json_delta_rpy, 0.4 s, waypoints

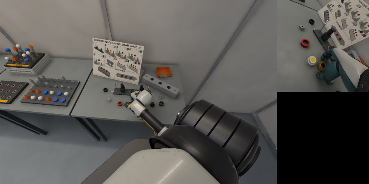R 387 -322 834, 0 0 -100, 96 -29 0, 46, tips 15 16 124, 24 79 125, 6 74 125, -10 40 64, -21 39 58. Base. Head -41 53. Camera 46 -53 1539, 45 -40 -80, -66 -75 0

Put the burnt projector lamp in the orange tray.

{"arm": {"position": {"x": 7.9, "y": -4.8, "z": 61.2}, "rotation": {"roll": 0.1, "pitch": 0.0, "yaw": -7.9}, "grip": 0.35, "thumb": {"thumb_x": 0.7, "thumb_y": 2.9, "thumb_z": -0.1}, "index": {"index_x": 0.0, "index_y": -3.7, "index_z": 0.6}, "middle": {"middle_x": 0.0, "middle_y": 0.8, "middle_z": -0.2}, "ring": {"ring_x": 0.0, "ring_y": 0.3, "ring_z": 1.8}, "little": {"little_x": -0.3, "little_y": -0.2, "little_z": 1.8}}, "base": {"forward": -0.1, "left": 0.0, "turn_left": 0.0}}
